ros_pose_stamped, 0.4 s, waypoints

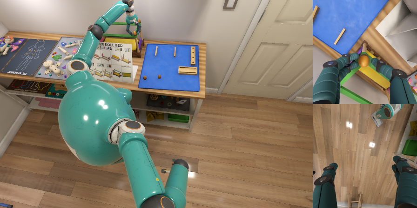R 112 -456 64, 1 1 -100, 64 77 1, 126, tips 0 -75 146, 12 74 147, -12 74 147. L 569 467 248, 1 0 -100, -98 20 -1, 29, tips 0 24 146, 12 -22 147, -12 -23 146. Base. Camera -9 -498 1024, 30 41 -86, 74 -67 -5
right_pose: {position: {x: 0.1119, y: -0.4555, z: 0.0643}, orientation: {x: 0.342, y: 0.940, z: 0.005, w: 0.002}}
right_gripper: {position: 0.1261}
right_thumb: {thumb_x: 0.0000, thumb_y: -0.0749, thumb_z: 0.1456}
right_index: {index_x: 0.0115, index_y: 0.0737, index_z: 0.1467}
right_middle: {middle_x: -0.0115, middle_y: 0.0737, middle_z: 0.1467}
left_pose: {position: {x: 0.5694, y: 0.4666, z: 0.2481}, orientation: {x: -0.633, y: 0.774, z: -0.003, w: 0.003}}
left_gripper: {position: 0.0292}
left_thumb: {thumb_x: 0.0000, thumb_y: 0.0238, thumb_z: 0.1458}
left_index: {index_x: 0.0115, index_y: -0.0224, index_z: 0.1466}
left_middle: {middle_x: -0.0115, middle_y: -0.0225, middle_z: 0.1463}
base: {forward: 0.0000, left: 0.0000, turn_left: 0.000}

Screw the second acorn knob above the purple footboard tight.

right_index: {index_x: 0.0115, index_y: 0.0736, index_z: 0.1468}
right_middle: {middle_x: -0.0115, middle_y: 0.0736, middle_z: 0.1468}
left_pose: {position: {x: 0.5690, y: 0.4672, z: 0.2481}, orientation: {x: -0.593, y: 0.806, z: -0.003, w: 0.003}}
left_gripper: {position: 0.0052}
left_thumb: {thumb_x: 0.0000, thumb_y: 0.0135, thumb_z: 0.1438}
left_index: {index_x: 0.0115, index_y: -0.0150, index_z: 0.1457}
left_middle: {middle_x: -0.0115, middle_y: -0.0169, middle_z: 0.1453}
base: {forward: 0.0001, left: 0.0000, turn_left: 0.000}
